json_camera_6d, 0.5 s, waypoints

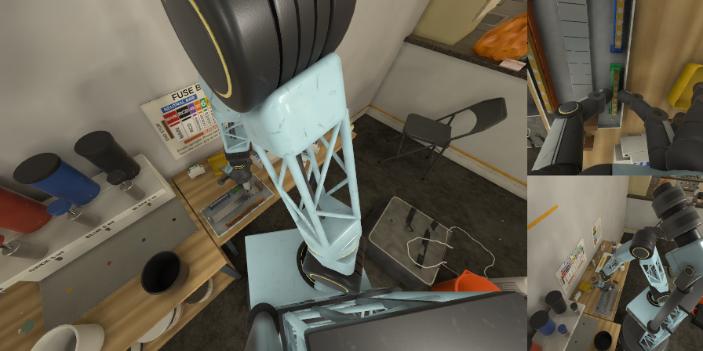R -109 42 837, -6 49 87, -65 -68 34, 6, tips 0 -16 176, 30 124 157, 0 13 178, -30 120 161. Camera 756, 0 -55 -83
{"arm": {"position": [-0.109, 0.042, 0.837], "rotation": [-0.760, 0.540, -0.360, -0.647, -0.683, 0.341], "gripper": 0.006, "thumb": [0.000, -0.016, 0.176], "index": [0.030, 0.124, 0.157], "middle": [0.000, 0.013, 0.178], "ring": [-0.030, 0.120, 0.161]}}

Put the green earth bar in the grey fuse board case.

{"arm": {"position": [-0.109, 0.042, 0.838], "rotation": [-0.761, 0.540, -0.360, -0.647, -0.681, 0.344], "gripper": 0.000, "thumb": [0.000, -0.009, 0.174], "index": [0.030, 0.115, 0.165], "middle": [0.000, 0.006, 0.175], "ring": [-0.030, 0.120, 0.161]}}
